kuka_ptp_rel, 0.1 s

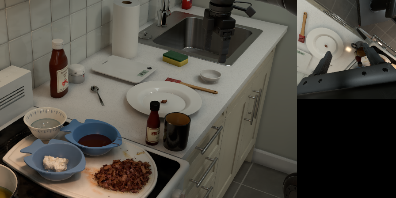R joints 79 4 -1 94 0 83 -83, 136 -459 266, 0 0 -100, -6 100 0, 88. Camera 748 709 809, -29 -83 -48, -95 30 6

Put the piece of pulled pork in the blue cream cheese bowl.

PTP_REL {A1 -0.27, A2 2.27, A3 0.13, A4 -0.53, A5 0.27, A6 -1.95, A7 -1.06}
GRIP(47.9)
